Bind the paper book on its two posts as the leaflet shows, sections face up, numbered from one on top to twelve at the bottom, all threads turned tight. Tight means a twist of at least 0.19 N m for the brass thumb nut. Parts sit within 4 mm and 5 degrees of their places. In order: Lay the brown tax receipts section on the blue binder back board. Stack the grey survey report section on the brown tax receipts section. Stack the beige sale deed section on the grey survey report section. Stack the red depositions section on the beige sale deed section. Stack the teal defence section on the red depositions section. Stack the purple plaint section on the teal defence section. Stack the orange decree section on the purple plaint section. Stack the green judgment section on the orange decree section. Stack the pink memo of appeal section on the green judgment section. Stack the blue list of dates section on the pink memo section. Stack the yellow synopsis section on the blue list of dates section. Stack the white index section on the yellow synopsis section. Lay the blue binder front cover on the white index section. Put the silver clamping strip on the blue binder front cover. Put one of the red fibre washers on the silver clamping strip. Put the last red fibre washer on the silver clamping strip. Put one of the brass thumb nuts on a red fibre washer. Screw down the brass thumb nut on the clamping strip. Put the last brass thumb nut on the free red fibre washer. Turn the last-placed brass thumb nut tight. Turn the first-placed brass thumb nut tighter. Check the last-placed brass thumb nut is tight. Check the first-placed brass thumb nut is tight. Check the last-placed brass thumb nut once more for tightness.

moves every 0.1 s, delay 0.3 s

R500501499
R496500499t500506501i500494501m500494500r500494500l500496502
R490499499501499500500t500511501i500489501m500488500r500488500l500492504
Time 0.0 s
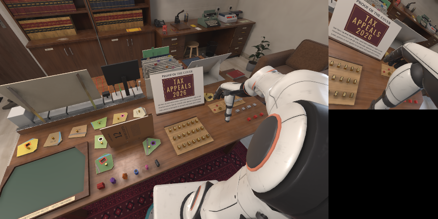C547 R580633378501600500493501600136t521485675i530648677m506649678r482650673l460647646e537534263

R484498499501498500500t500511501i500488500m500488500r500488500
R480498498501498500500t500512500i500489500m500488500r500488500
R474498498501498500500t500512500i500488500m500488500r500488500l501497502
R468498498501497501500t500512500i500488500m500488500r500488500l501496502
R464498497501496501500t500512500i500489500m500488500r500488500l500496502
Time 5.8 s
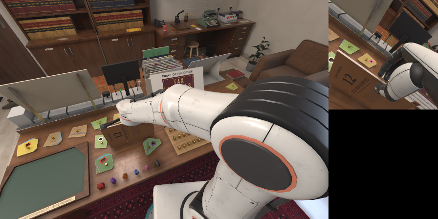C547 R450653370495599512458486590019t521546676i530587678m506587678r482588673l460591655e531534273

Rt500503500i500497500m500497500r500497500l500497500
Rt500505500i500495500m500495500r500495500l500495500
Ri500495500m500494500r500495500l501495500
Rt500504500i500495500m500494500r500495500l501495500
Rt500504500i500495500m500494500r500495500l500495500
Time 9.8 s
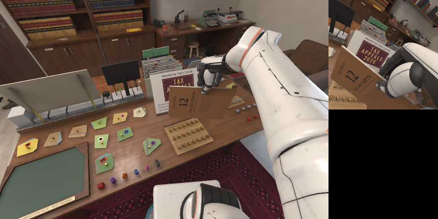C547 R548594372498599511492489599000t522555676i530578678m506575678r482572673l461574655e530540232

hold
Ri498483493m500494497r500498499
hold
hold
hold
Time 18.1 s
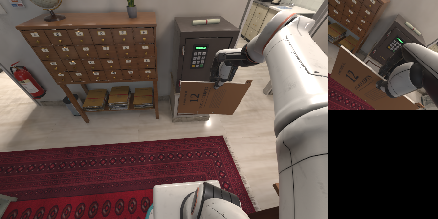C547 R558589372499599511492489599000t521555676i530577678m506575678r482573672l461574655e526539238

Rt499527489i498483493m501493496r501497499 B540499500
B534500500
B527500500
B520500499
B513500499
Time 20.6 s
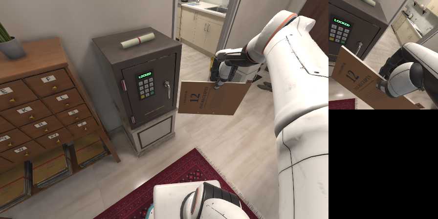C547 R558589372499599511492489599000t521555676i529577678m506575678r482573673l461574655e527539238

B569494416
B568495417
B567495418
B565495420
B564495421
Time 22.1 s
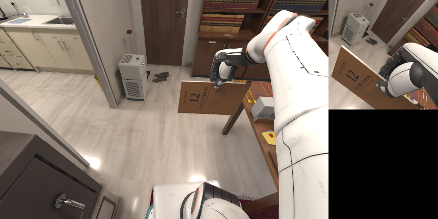C547 R558589372499599510492489599000t521555676i529577678m506575678r482573673l461574655e527539238

B522499474
B517500480
B510500487
B505500494
hold
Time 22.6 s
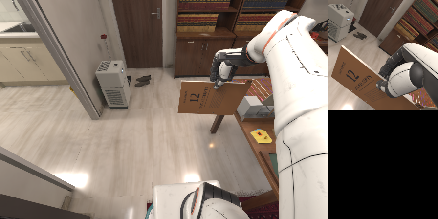C547 R558589372499599511492489599000t521555676i529577678m506575678r482573673l461574655e526539238

hold
hold
B502500500
B505500500
Rm500494497r501496498 B509500500
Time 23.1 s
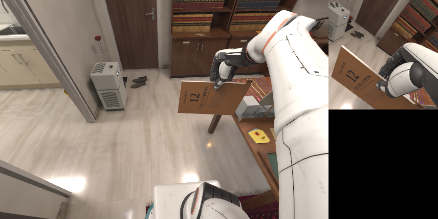C547 R558589372499599511492489599000t521555676i529577678m506575678r482573673l461574655e526539238

B513500500
B517500500
Ri500483493r500498499 B522500500
B526501500
B529501501
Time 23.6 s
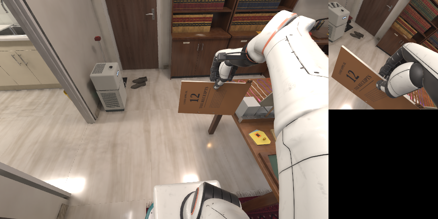C547 R558589372499599511492489599000t521555676i529577678m506575678r483572672l461574655e526539238

B533501501
B537500500
B541500500
B544500500
B547501500
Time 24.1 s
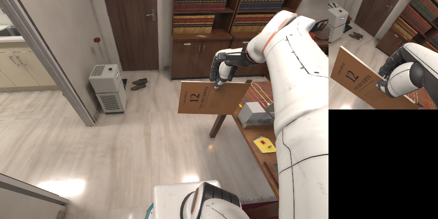C547 R558589372499599511492489599000t521555676i531577678m506575678r482573673l461574655e527538237

B551501501
B555501501
B558501500
B560501500
B562501501
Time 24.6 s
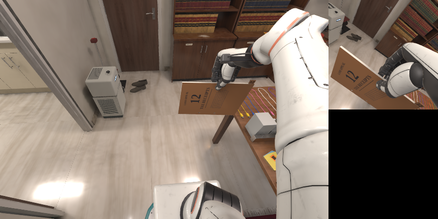C548 R558588366499599511492489599000t521555676i531577678m506575678r482573673l461574655e524540227

B565501501
B566501500
B569501500
B570501501
Rt500527489r501496498 B572501501
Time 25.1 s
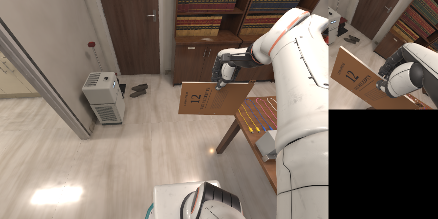C548 R558589366499599511492489599000t521555676i531577678m506575678r482573673l461574655e524540227

B573501501
B572501501
B573501500
B575501500
B575501501
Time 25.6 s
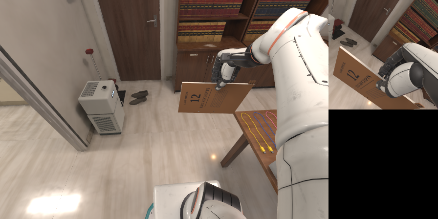C547 R558586369499599512492488599000t522555676i531577678m506575678r482573672l461574655e524539236

B575501501
B575501501
B574501501
B572501500
B572501500
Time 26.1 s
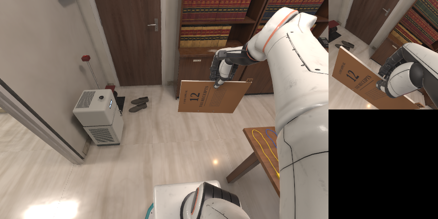C547 R558588372499599510492489599000t522555676i531577678m506575678r483573672l461574655e526537238

B571501501
B569501501
B568501500
B567501500
B563501501
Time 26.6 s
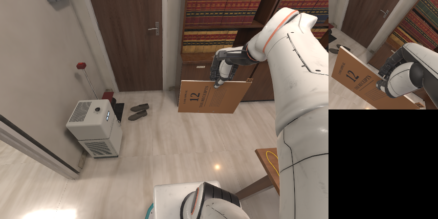C547 R558588372499599511492489599000t522555676i531577678m506575678r483573672l461574655e526537238

B562501501
B558501500
B556501500
B553500501
B551500501
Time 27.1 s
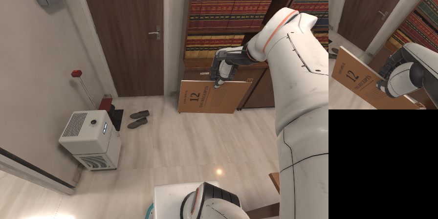C547 R558588372499599510492489599000t522555676i531577678m506575678r483573672l461574655e526537238

B547501500
B543501500
B540501501
B536500501
B532500500
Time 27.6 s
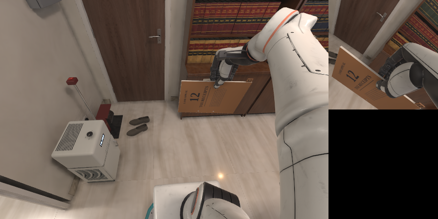C547 R558588372499599510492489599000t522555676i531577678m506575678r483573672l461574655e526537238

B528500500
B524501500
B520501500
B516500500
B512500500
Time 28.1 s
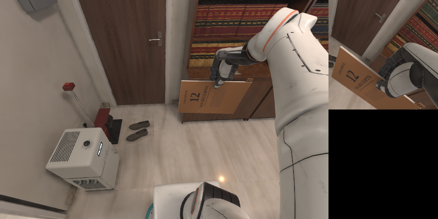C547 R558588372499599510492489599000t522555676i531577678m506575678r483573672l461574655e526537238

B508500500
hold
B503500498
B507500492
B512500485
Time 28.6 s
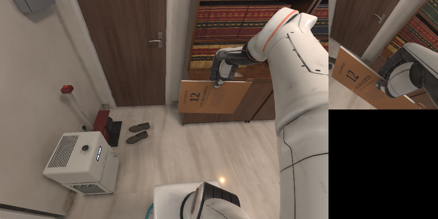C547 R558588372499599510492489599000t522555676i531577678m506575678r483573672l461574655e526537238

B518500478
B523499472
B529499466
B533499460
B538498453
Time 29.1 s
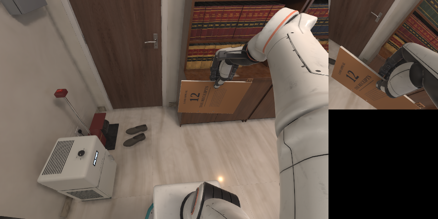C547 R558588372499599511492489599000t522555676i531577678m506575678r483573672l461574655e526537238

B542498448
B548498442
B551497438
Rt501527489i498483493r501497499 B555496434
B557496430
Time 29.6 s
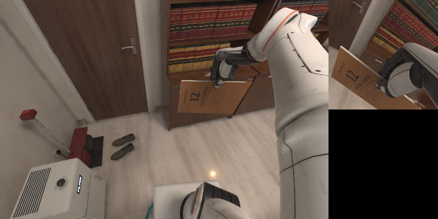C547 R558588372499599511492489599000t522555676i531577678m506575678r483573672l461574655e526537238

B560496426
B563496424
B565496422
B566495419
B568494416
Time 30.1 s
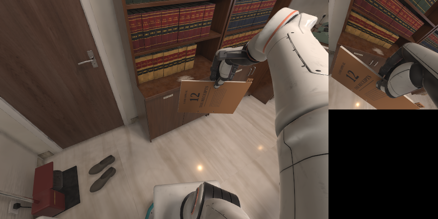C547 R558588372499599511492489599000t522555676i530577678m506575678r483573672l461574655e526537238

B568495417
B568495417
B568495417
B568495417
B567495418
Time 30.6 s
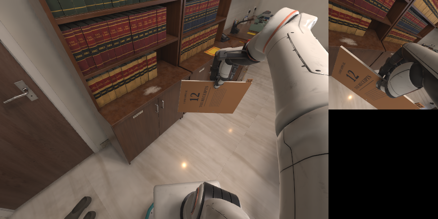C547 R558588372499599511492489599000t522555676i530577678m506575678r483573673l461574655e526537238

B565495420
B562495425
B560496427
B558496429
B555497432
